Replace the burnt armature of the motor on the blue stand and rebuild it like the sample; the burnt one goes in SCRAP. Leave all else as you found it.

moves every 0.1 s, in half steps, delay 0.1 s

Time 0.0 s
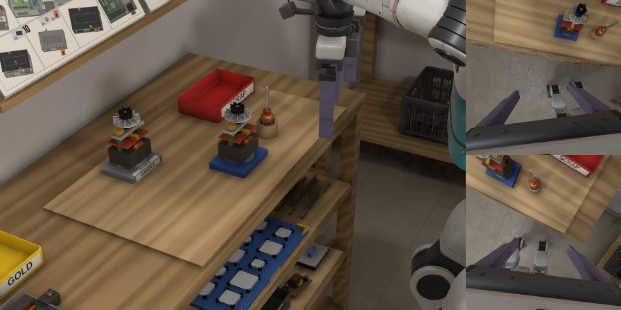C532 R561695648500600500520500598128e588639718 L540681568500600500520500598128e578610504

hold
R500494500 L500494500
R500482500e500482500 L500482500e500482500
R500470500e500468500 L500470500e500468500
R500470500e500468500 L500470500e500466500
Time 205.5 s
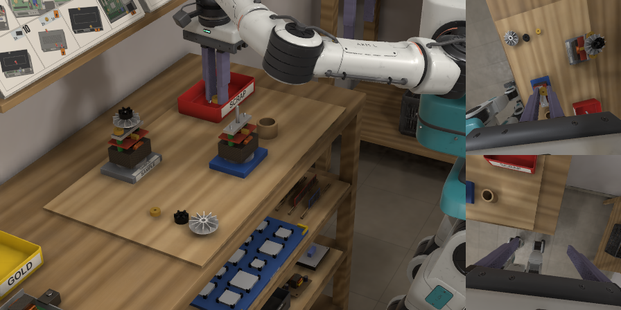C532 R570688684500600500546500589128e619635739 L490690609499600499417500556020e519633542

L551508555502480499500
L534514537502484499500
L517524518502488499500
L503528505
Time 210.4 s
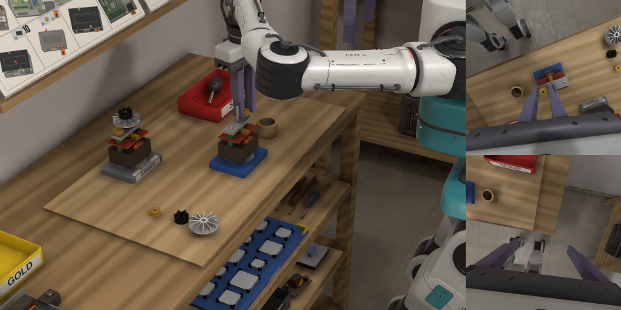C532 R569688684500600500546500589128e619635739 L500707620500600500433499426026e516645547

L500500500502414499500
L500502500502396499500e500496500
L500502500500394500500
L500500500500394500500
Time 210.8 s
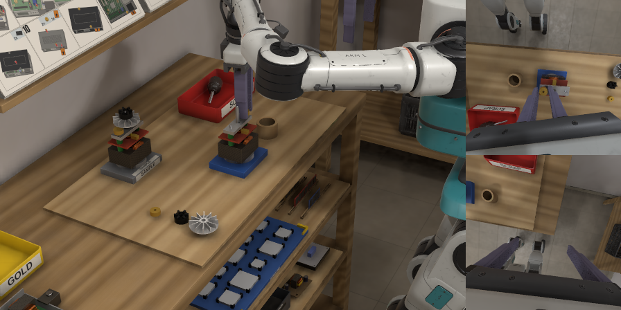C532 R569688684500600500546500589128e619635739 L500707620500600500491500400026e516645547

L500500500500394500500e501490502
L500498500500392500500
L500498500500392500500
L500500500500394500500
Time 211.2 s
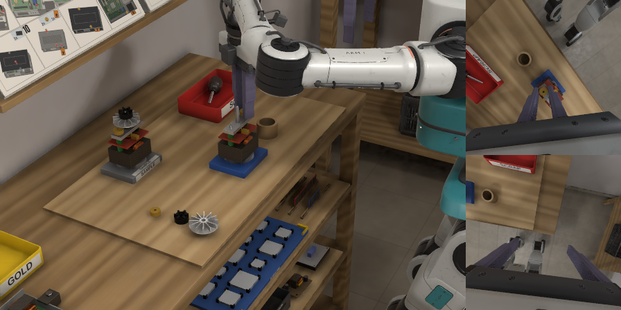C532 R570688684500600500546500589128e619635739 L500707620500600500567500426026e516644547

L500502500500394500500e499496503
L500500500500394500500
L500498500500394500500e501490502
L500500500500394500500
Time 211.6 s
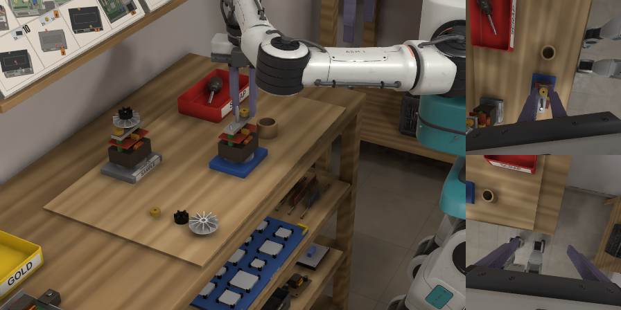C532 R570688684500600500546500589128e619635739 L500707620500600500600500497026e516642547

L500500500500394500500
L500500500500392500500e501492502
L500500500502392499500
L500500500502394499500
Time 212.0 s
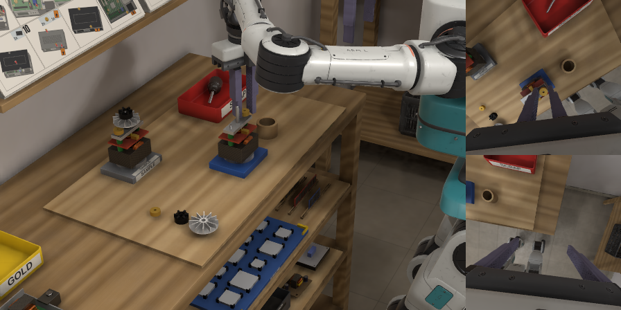C532 R569688684500600500546500589128e619635739 L500707620499600500570501571026e516641547

L500500500500394500500e501492502
L500500500500394500500
L501500502500394500500
L502500499500394500500e501492502
